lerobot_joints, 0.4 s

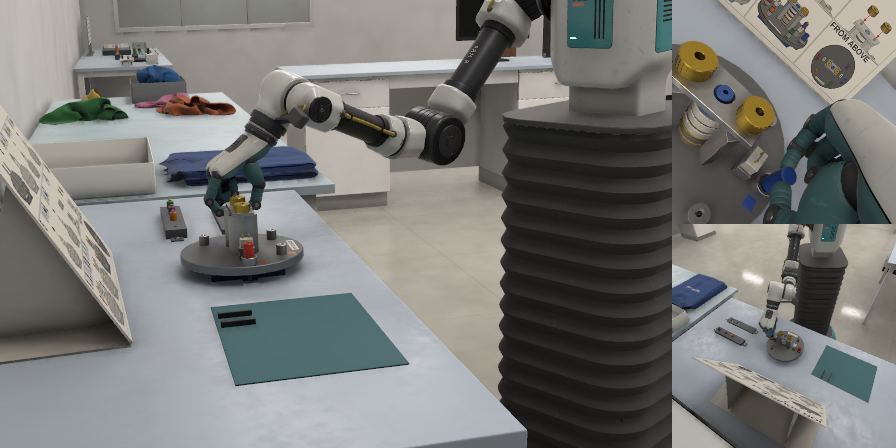R joints 36 8 79 -4 -77 18, 618 -327 61, 0 0 -100, 94 -35 0, 3, tips 18 33 106, 18 59 108, 7 45 63, -10 43 56, -22 42 51. Torso joints 327. Base. Camera 1465 806 407, -67 -70 -25, -72 69 -2
{"j1.pos": 36.3, "j2.pos": 8.1, "j3.pos": 78.5, "j4.pos": -4.4, "j5.pos": -76.9, "j6.pos": 18.0, "grip.pos": 3, "thumb_x.pos": 17.8, "thumb_y.pos": 33.4, "thumb_z.pos": 106.1, "index_x.pos": 18.2, "index_y.pos": 58.8, "index_z.pos": 108.1, "middle_x.pos": 6.6, "middle_y.pos": 44.7, "middle_z.pos": 62.8, "ring_x.pos": -9.9, "ring_y.pos": 43.1, "ring_z.pos": 55.6, "little_x.pos": -21.9, "little_y.pos": 42.2, "little_z.pos": 51.0, "t1.pos": 327.3, "forward.pos": 0.0, "left.pos": 0.0, "turn_left.pos": 0.0}

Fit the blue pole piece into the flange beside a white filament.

{"j1.pos": 35.0, "j2.pos": 8.4, "j3.pos": 78.3, "j4.pos": -3.9, "j5.pos": -73.9, "j6.pos": 18.1, "grip.pos": 0, "thumb_x.pos": 18.0, "thumb_y.pos": 40.2, "thumb_z.pos": 103.3, "index_x.pos": 19.6, "index_y.pos": 52.1, "index_z.pos": 104.3, "middle_x.pos": 6.6, "middle_y.pos": 44.7, "middle_z.pos": 62.7, "ring_x.pos": -10.0, "ring_y.pos": 43.3, "ring_z.pos": 55.4, "little_x.pos": -21.3, "little_y.pos": 41.3, "little_z.pos": 51.6, "t1.pos": 327.3, "forward.pos": 0.1, "left.pos": 0.0, "turn_left.pos": 0.0}
